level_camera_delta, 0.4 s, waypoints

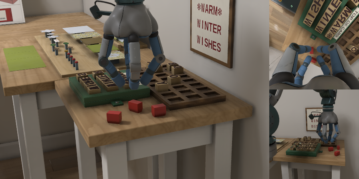R -15 268 846, 0 100 1, 99 0 12, 31, tips 0 -25 157, 25 0 157, 0 25 157, -25 0 156. Base. Camera 337, -1 33 94, 100 4 0

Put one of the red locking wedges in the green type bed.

R506503483499505500501t500500500i501500500m500501500r499500500 B500500500
